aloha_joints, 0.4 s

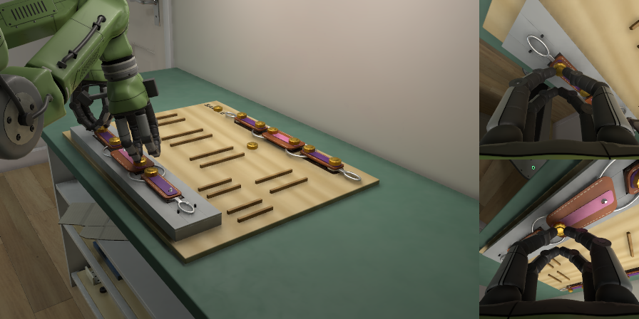R joints -42 -28 31 106 118 134 112, 323 -50 75, 17 -12 -98, 56 83 0, 8, tips 18 -9 147, 18 15 147, -18 6 145, -18 -5 145. L joints -7 -44 51 97 133 138 -91, 302 148 74, -8 -8 -99, 69 -73 0, 9, tips 19 12 147, 18 -13 147, -18 -7 146, -18 4 146. Torso joints 783. Base. Camera -7 -791 442, 54 72 -43, 81 -59 2
[-0.119, -0.767, 0.888, 1.693, 2.318, 2.415, -1.591, 0.07, 0.019, 0.012, 0.147, 0.018, -0.013, 0.147, -0.018, -0.007, 0.146, -0.018, 0.004, 0.146, -0.725, -0.488, 0.541, 1.854, 2.061, 2.340, 1.957, 0.07, 0.018, -0.009, 0.147, 0.018, 0.015, 0.147, -0.018, 0.006, 0.145, -0.018, -0.005, 0.145, 0.783, 0.000, 0.000, 0.000]

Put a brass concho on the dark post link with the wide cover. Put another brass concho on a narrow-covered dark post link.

[-0.166, -0.872, 1.104, 1.515, 2.242, 2.378, -2.509, 0.00, 0.018, -0.002, 0.141, 0.018, 0.007, 0.138, -0.018, 0.008, 0.138, -0.018, -0.011, 0.138, -0.704, -0.389, 0.560, 1.737, 1.759, 2.753, 2.539, 0.00, 0.018, 0.003, 0.141, 0.018, -0.003, 0.139, -0.018, -0.007, 0.139, -0.018, 0.008, 0.139, 0.783, 0.000, 0.000, 0.000]
